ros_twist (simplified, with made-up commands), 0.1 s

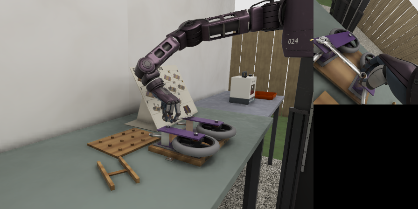R 480 -202 97, -2 1 -100, -54 84 2, 12, tips 14 26 104, 21 51 105, 5 50 104, -9 36 47, -18 35 42. Base. Camera 836 449 307, -41 -89 -21, -91 42 1

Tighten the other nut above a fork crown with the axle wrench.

twist: {linear: {x: 0.011, y: 0.007, z: 0.001}, angular: {x: -0.04, y: -0.08, z: 0.05}}
gripper: {position: 0.001}
thumb: {thumb_x: 0.000, thumb_y: 0.000, thumb_z: 0.000}
index: {index_x: 0.000, index_y: 0.000, index_z: 0.000}
middle: {middle_x: 0.000, middle_y: 0.000, middle_z: 0.000}
ring: {ring_x: 0.000, ring_y: 0.000, ring_z: 0.000}
little: {little_x: 0.000, little_y: 0.000, little_z: 0.000}
cmd_vel: {linear: {x: 0.000, y: 0.000}, angular: {z: 0.00}}
